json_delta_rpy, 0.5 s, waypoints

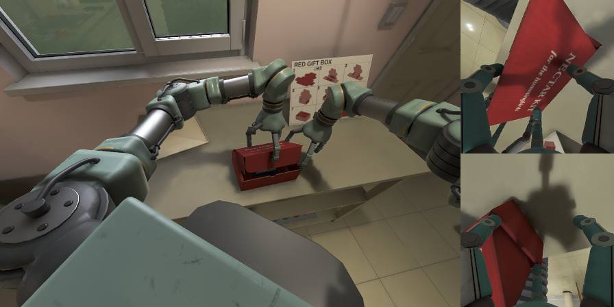R 585 -28 88, -11 12 -99, -34 -94 -8, 127, tips 0 -72 146, 61 36 147, -62 35 146. L 498 98 140, -13 -11 -99, -19 98 -8, 110, tips 0 62 147, 57 -33 146, -54 -31 146. Base. Head 27 52. Camera 91 34 596, 55 29 -79, 46 -89 0

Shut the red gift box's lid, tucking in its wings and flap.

{"right": {"position": {"x": -0.9, "y": 0.0, "z": -11.0}, "rotation": {"roll": -1.0, "pitch": -0.9, "yaw": 0.6}, "grip": 0.88, "thumb": {"thumb_x": 0.0, "thumb_y": -1.1, "thumb_z": 0.7}, "index": {"index_x": -0.4, "index_y": 0.0, "index_z": -0.2}, "middle": {"middle_x": 4.1, "middle_y": 2.9, "middle_z": 1.9}}, "left": {"position": {"x": 2.3, "y": 1.8, "z": -2.1}, "rotation": {"roll": 0.5, "pitch": -0.5, "yaw": 0.0}, "grip": 0.65, "thumb": {"thumb_x": 0.0, "thumb_y": 0.2, "thumb_z": 0.0}, "index": {"index_x": -15.3, "index_y": 9.9, "index_z": 1.3}, "middle": {"middle_x": -0.3, "middle_y": -0.2, "middle_z": 0.0}}, "base": {"forward": 0.2, "left": 0.0, "turn_left": 0.0}}
